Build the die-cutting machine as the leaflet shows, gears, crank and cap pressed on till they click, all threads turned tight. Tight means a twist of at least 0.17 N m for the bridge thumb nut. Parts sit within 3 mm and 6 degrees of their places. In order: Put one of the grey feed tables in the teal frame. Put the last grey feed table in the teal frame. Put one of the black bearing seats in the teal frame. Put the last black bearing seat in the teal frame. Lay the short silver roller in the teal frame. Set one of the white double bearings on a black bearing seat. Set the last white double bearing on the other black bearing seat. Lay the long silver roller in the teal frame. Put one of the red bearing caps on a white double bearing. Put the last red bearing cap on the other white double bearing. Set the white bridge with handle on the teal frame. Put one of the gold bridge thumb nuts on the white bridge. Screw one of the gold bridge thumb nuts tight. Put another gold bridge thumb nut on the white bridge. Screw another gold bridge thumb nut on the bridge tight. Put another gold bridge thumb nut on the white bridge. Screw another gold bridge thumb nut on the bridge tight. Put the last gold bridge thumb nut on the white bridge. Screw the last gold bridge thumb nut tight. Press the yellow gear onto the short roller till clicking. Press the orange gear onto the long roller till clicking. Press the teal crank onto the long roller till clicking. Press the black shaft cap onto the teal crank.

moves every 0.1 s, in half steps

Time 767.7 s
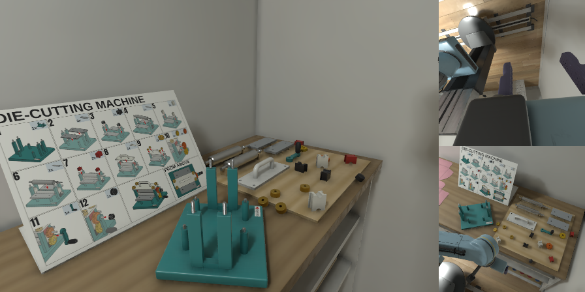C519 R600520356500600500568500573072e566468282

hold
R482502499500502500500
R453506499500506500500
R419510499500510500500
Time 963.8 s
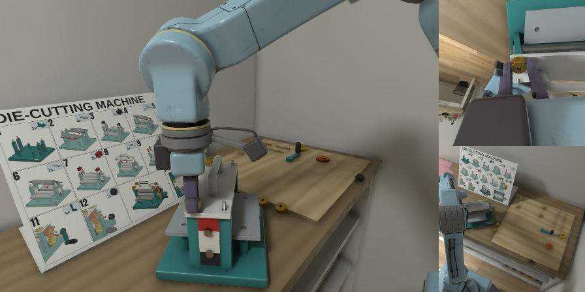C519 R487551329500600499507501600022e563470335

R489502506501606499500
R490502507501606499500
R492502509501606499500
R493502510501606499500
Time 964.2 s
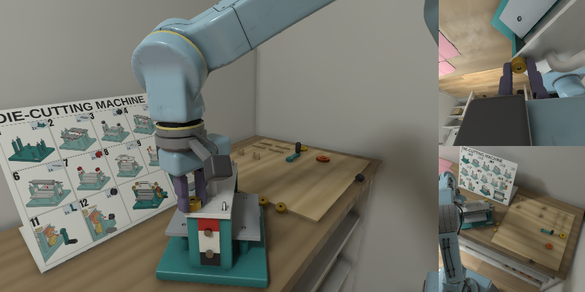C519 R485551330500600499578500563022e561470330

R494502511501606499500
R497502514501606499500
R500502514501606499500e496500490
R502502513501604499500
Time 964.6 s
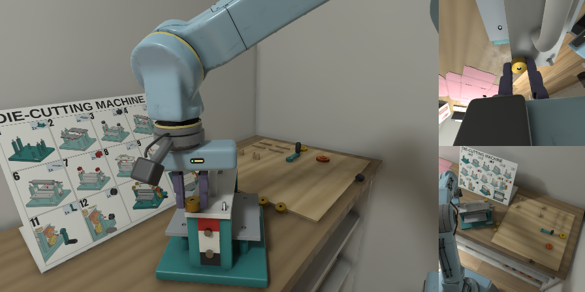C519 R485551332500600499599500488022e560470326

R504502513499606499500
R506502511500608497500
R509502511501606499500
R509502508501606499500
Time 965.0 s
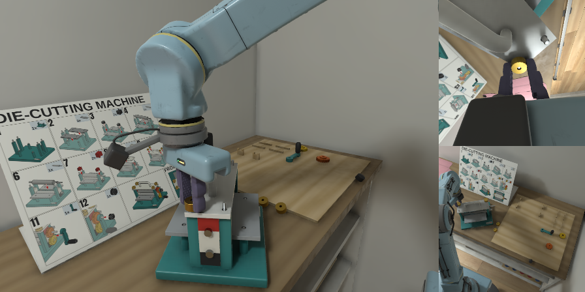C519 R486551334500600499559499419022e560469322

R510502507501594499500
R509502506501576499510
R504502504501534499507
R497500503500478500500
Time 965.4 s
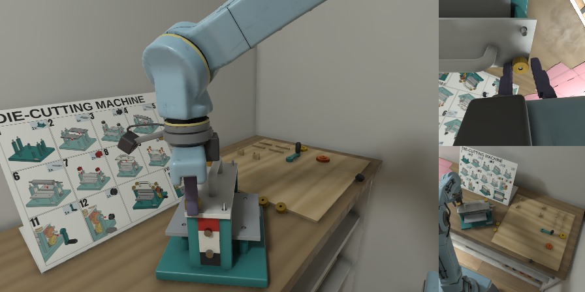C519 R487552335500600499510499400030e560469319

R492500500500434500500
R490500499500410500500
R489500494500398500500
R490500493500392500500e497506525
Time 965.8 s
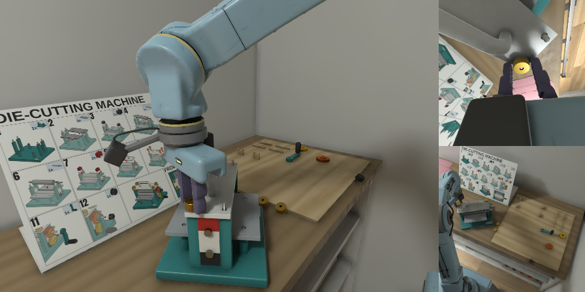C519 R485551335500600499566500425030e559470322

R493500490499390501500
R494500489499390501500
R497500486500390500500
R500502486500390500500
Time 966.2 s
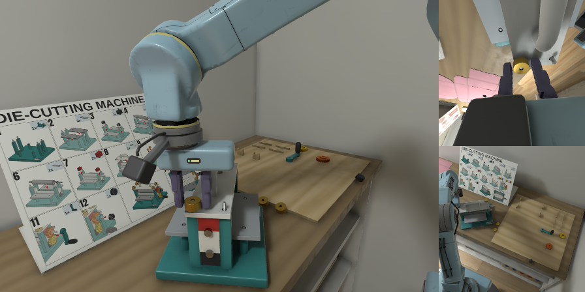C519 R484551332500600499600500499030e559470327

R503500486500390500500
R507500487500392500500
R508500489499392501500
R510500493499390501500
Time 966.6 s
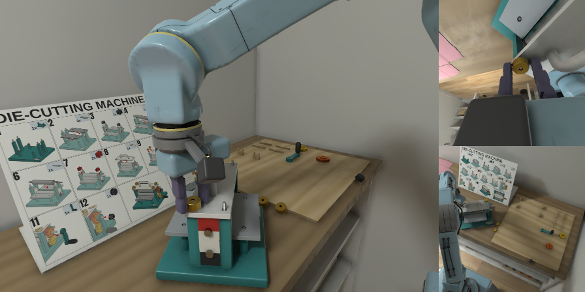C519 R485552330500600499567501574030e561470331

R511498494500392500500e512500525
R513500496500392500500
R513500498499394501500
R513500501499394501500
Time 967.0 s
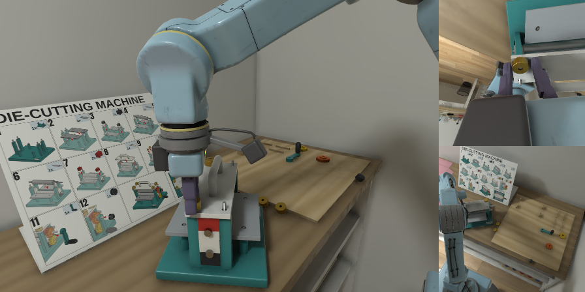C519 R488551329501600499491501600030e563471336

R513500504499396501500
R511500506500396500500
R510500507501396501500
R509500511500396503500
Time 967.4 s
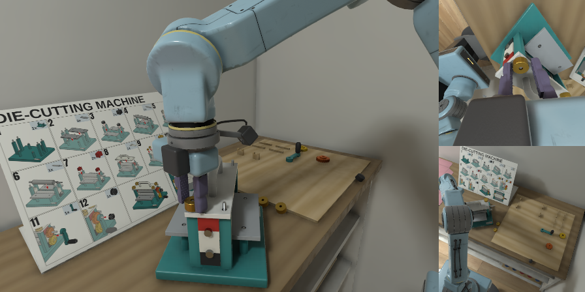C519 R490551330501600500422501563030e565471341

R507500513499396501500e507512538
R504500513500396500500
R499500513499394501500
R497500511499396501500
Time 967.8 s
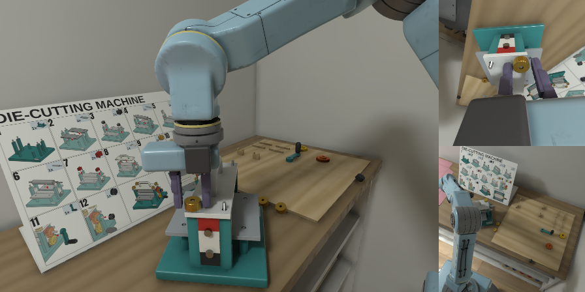C519 R491551333500600499401500488030e567474349

R494502511500412500500
R494500506500430500500
R496500501500460500500
R499500501500488500500
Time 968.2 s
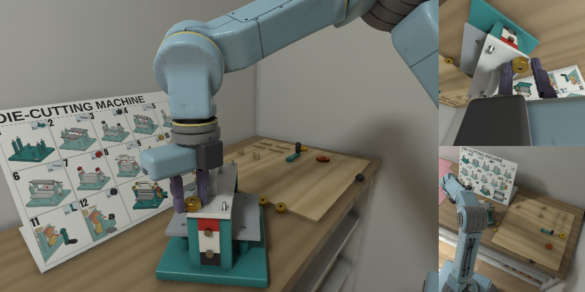C519 R490551334500600499420500440030e566476353

hold
hold
R500500497500526500488
R501500493500556500500
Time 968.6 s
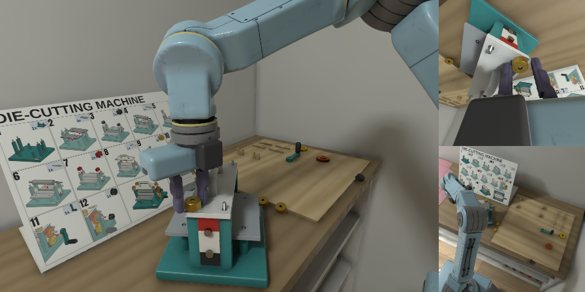C519 R490552334500600499416500445030e566476352

R501500490500580500500
R501500490500596500500e500488475
R498500487500604500500
R497500489500604500500
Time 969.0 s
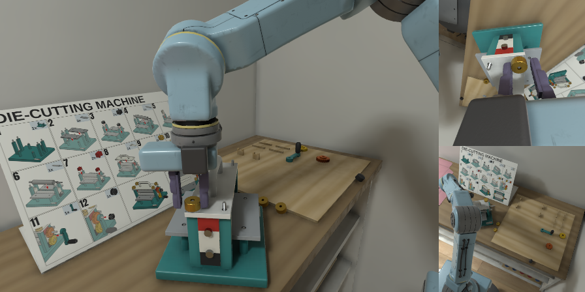C519 R490552332500600499401500512024e566473347

R496500490501604499500
R493500490501606499500
R491500492500604500500
R490500493500604500493
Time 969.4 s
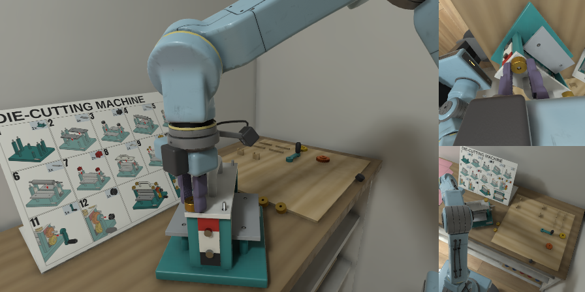C519 R489552330500600499439501580022e565471339

R490500496500604497504
R487500499500604497500e489500483
R487500502500604500500e489500486
R487500504500606500500
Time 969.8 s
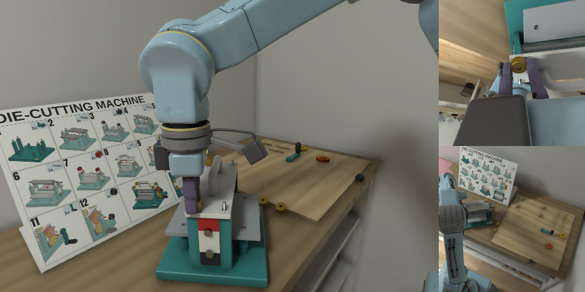C519 R487552329500600499514501599022e563470335

R489500506501608499500
R489500509501610499500
R490500510501610499500
R493500513501608499500
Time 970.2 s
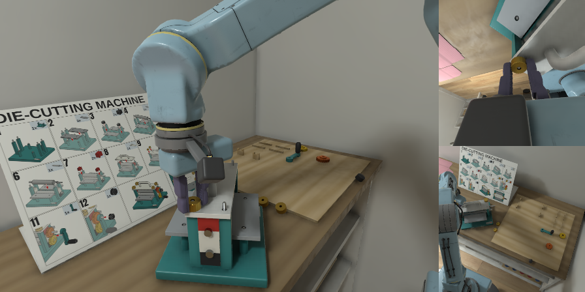C519 R485552330500600499583501556022e561470330

R494500514501608499500
R497500514501610499500
R500500514501610499500
R503500514500596497500
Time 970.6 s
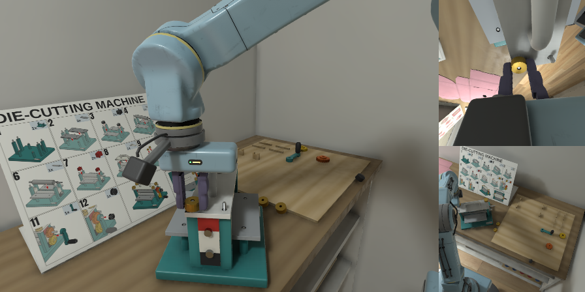C519 R485552332499600499597500475022e560470325

R503500511500578497500
R503500508501552499500
hold
hold
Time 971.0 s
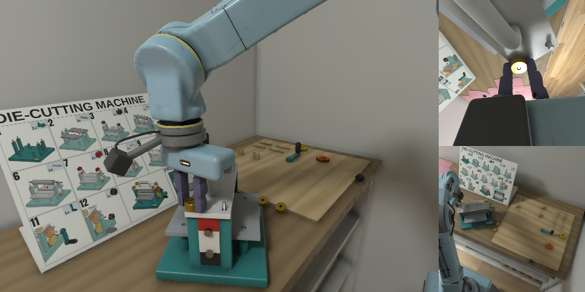C519 R485552333500600499581500441022e560469323

R501500504500506500500e501502507
R503500506501524499500
R504500507501542499500
R504500507501550499500
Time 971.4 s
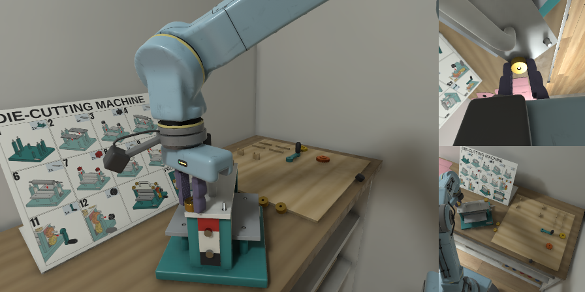C519 R485552334500600499570500429023e560470323

R506500506500550500500
R503500503500532500500
hold
hold
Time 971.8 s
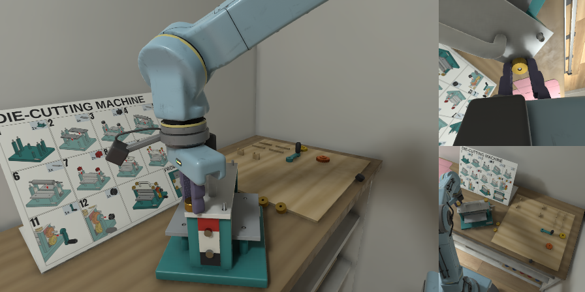C519 R486552335500600499552499414024e560469322

R499500501500502500510
R499500501500502500507
R500500500
hold
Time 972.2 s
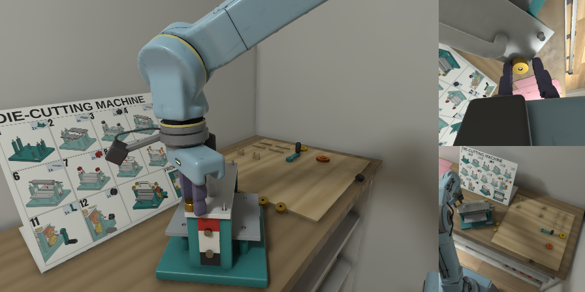C519 R486552335500600499551499414031e560469322

hold
hold
R499482501
R499458504500498500500
R501426504500496500500
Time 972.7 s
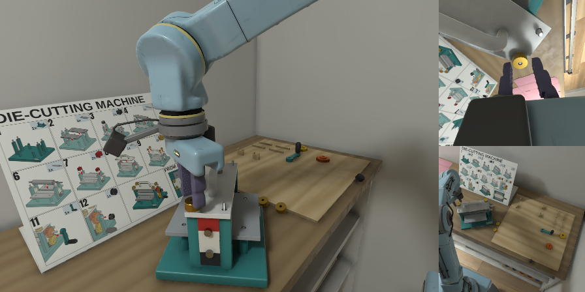C519 R486547335500600499551499414031e561469322

R503406506500490500500
R509408511500480500500
R514426517501468501504
R520456522500454503500
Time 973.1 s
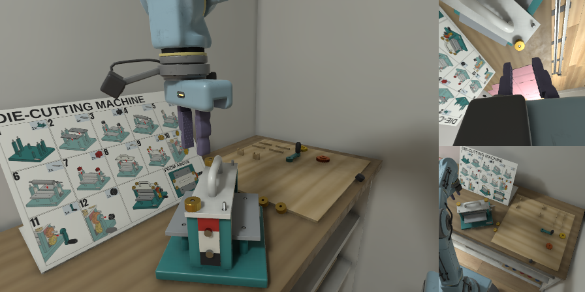C519 R488528338499600500564500423033e567466321

R524486527501444504500
R527510529501440504500
R529520531501438504500
R527524529501438504500
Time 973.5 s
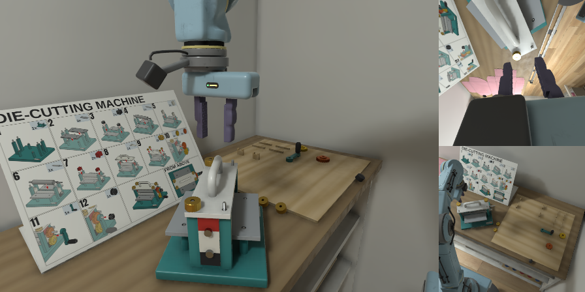C519 R493528344496600499591503458035e573464323

R529526531503438503500
R530524529503438503500
R529524531504438504500
R527524529504438504500
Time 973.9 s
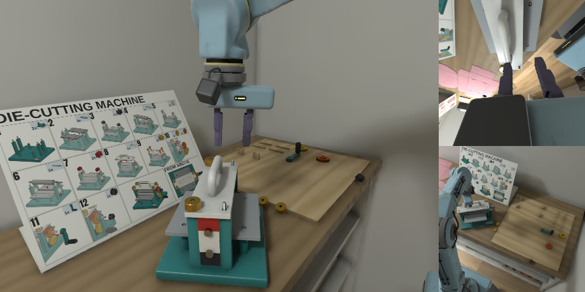C519 R500534351493600499600507505035e578462325

R529524528504438504500
R529526531504438504500
R529524531504438504500
R529524531507438504500
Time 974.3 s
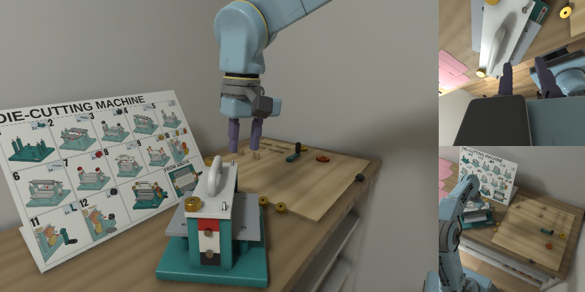C519 R506539358490600499586509551035e581462327

R530524529507438504500
R530524529507438504500
R527524529507438504500
R527524529507438504500
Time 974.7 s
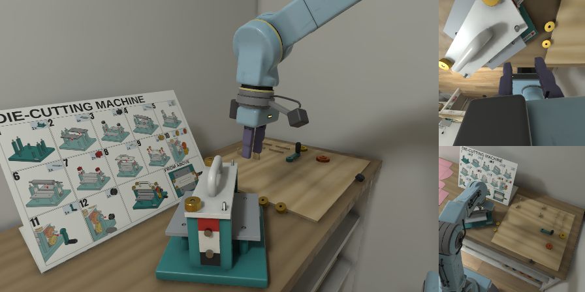C519 R512545364487599499552508585035e584461330

R529526531507438504500
R529526531510440504500
R529524531511438506500
R530524529510438504500
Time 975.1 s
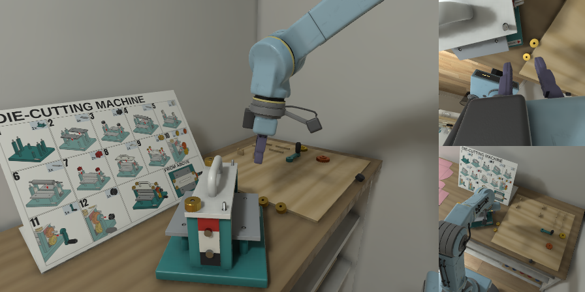C519 R518551371484599499507502600035e587462333

R530524529510440504500
R527530529509440506500e516504530
R527540529509440506500
R523554525510450504500
